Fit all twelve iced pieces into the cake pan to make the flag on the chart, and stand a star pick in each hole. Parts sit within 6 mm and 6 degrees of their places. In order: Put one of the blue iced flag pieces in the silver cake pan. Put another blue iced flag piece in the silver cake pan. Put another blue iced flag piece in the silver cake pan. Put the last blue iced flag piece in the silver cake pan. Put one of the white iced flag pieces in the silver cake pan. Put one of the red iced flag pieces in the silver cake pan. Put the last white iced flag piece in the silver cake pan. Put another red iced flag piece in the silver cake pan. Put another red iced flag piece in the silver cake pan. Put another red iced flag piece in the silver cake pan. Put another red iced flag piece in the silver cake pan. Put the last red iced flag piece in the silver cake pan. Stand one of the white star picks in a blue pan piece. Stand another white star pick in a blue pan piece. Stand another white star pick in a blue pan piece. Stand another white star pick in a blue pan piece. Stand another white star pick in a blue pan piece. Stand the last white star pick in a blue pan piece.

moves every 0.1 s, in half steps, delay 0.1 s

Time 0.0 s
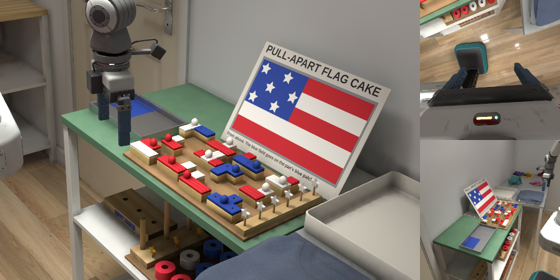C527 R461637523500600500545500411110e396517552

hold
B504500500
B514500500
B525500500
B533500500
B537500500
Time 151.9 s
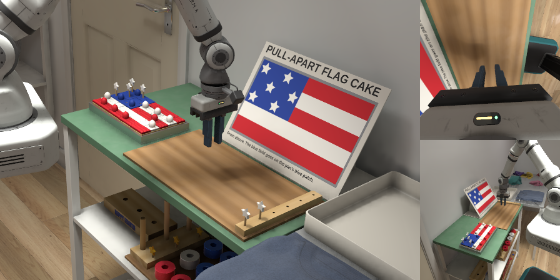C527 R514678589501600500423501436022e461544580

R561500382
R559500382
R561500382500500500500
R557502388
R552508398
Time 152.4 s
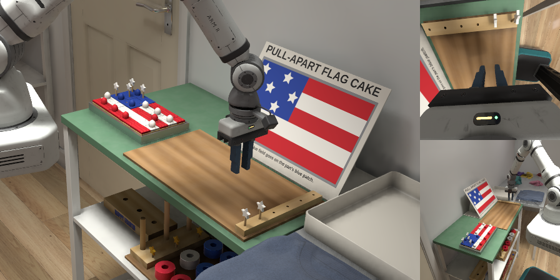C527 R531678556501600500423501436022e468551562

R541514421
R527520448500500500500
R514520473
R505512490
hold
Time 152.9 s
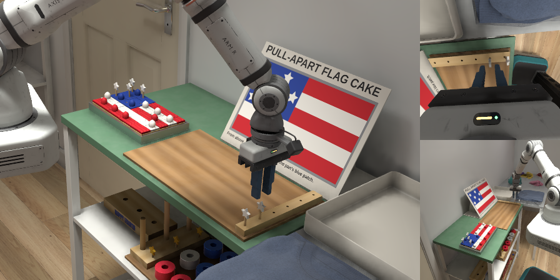C527 R538682543500600501423500436022e472558555

hold
R500518500
R500536500
R498540500
R500528500
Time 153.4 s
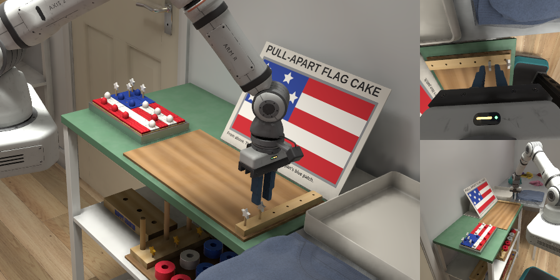C527 R538688543500600500423500436022e474562555

R498514500
hold
R500500500
hold
R500500500500500502478
hold
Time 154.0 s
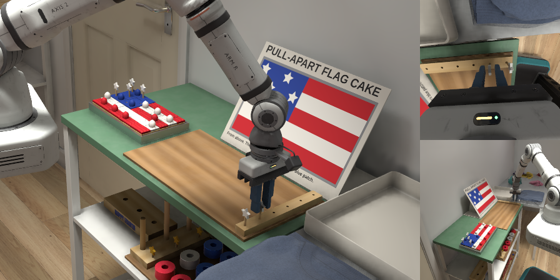C527 R538690543500600500423500436022e475563555

hold
hold
hold
hold
R500494500
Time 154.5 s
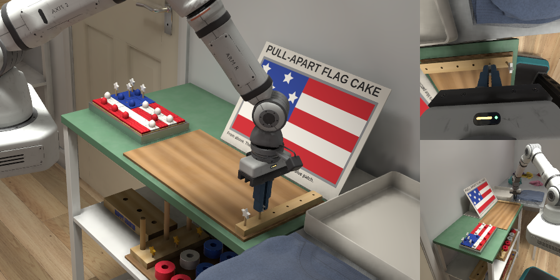C527 R538690543500600500423500436006e475563555

R500470500
R498442502
R495420508
R485412523
R467422552
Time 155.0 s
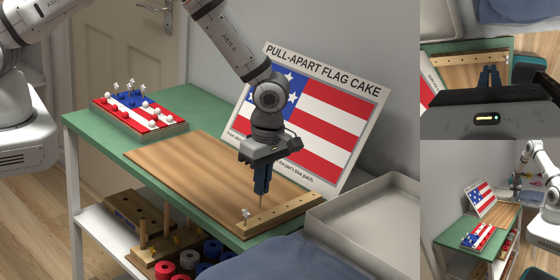C527 R536675545500600500423500436006e469553557

R449442581500500500500
R436468602
R433488609500500500500
R433500611
R433500611500500500500
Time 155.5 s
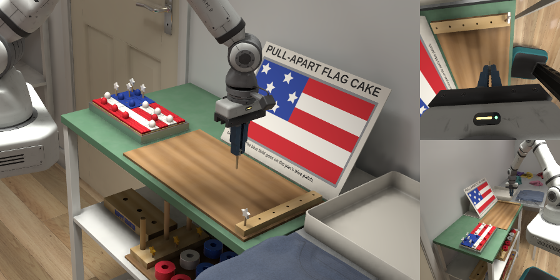C527 R521667570501600500423500436006e457540571

R431500611
R431500611
R431500609
R433500609
R433498611500500500500
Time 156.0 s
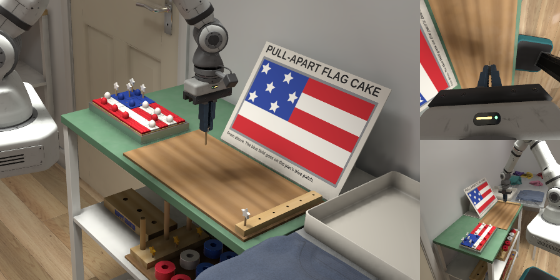C527 R503667599501600499423500436006e448534586

R433500611
R431500611
R433500611
R433500611
R433500611
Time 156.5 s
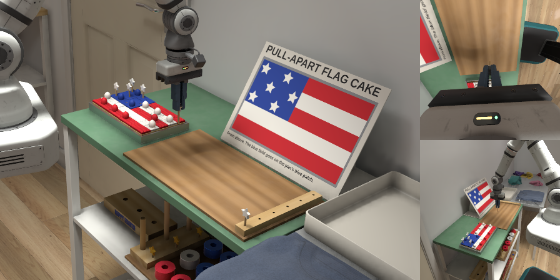C527 R485667627501600499423500436006e439531601

R433500611500500500500
R433500611
R433500613
R433500613
R433500611
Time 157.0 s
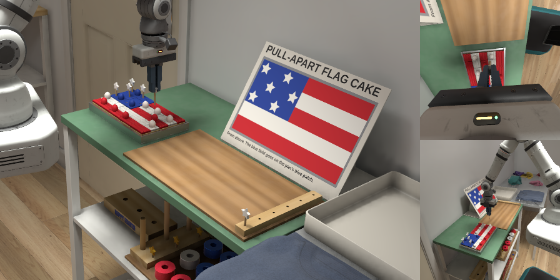C527 R467667656502600498423500436006e430533616

R433500611
R433502613
R435508610500500500500
R444524596
R455538575
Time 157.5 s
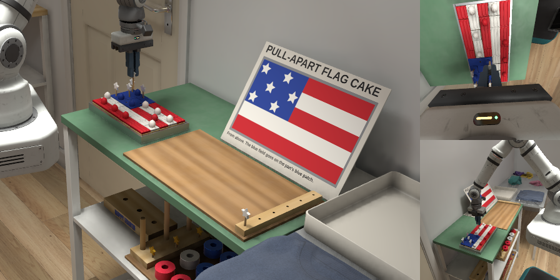C527 R449669683502600498423500436006e421539631

R473544546
R489540521
R498524506
hold
hold
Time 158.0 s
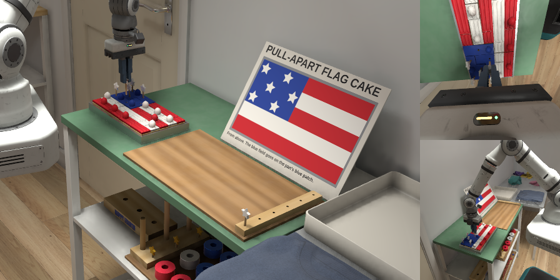C527 R446677689501600498423500436006e421545638

hold
hold
R500516500
R500530500
R500530500
R500520500
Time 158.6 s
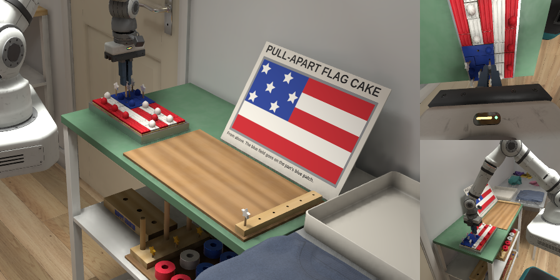C527 R446682689501600498423500436006e422548640

R500512500
R500512500
R500514500
R500516500
R500516500
